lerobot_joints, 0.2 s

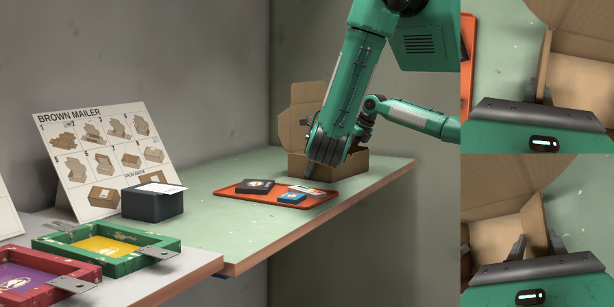R joints 2 7 -12 105 10 -75 3, 562 -184 55, 46 17 -87, 21 -97 -8, 50. L joints 13 11 -50 98 -6 -85 63, 513 38 25, 44 9 -89, 21 -98 0, 9. Torso joints 799. Base. Camera -835 1398 418, 78 -60 -17, -61 -79 0
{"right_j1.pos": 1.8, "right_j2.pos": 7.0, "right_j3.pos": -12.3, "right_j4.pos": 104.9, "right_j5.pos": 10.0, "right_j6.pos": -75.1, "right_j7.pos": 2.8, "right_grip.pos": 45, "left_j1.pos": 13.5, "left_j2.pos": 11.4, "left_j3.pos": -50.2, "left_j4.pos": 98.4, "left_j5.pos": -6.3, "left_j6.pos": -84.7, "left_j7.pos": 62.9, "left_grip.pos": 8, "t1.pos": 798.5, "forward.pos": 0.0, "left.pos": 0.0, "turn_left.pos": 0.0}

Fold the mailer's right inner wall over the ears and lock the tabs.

{"right_j1.pos": 1.5, "right_j2.pos": 7.1, "right_j3.pos": -16.1, "right_j4.pos": 103.2, "right_j5.pos": 0.4, "right_j6.pos": -73.3, "right_j7.pos": 3.7, "right_grip.pos": 45, "left_j1.pos": 12.8, "left_j2.pos": 12.1, "left_j3.pos": -51.2, "left_j4.pos": 97.6, "left_j5.pos": -8.7, "left_j6.pos": -82.2, "left_j7.pos": 64.0, "left_grip.pos": 6, "t1.pos": 797.6, "forward.pos": 0.0, "left.pos": 0.0, "turn_left.pos": 0.0}
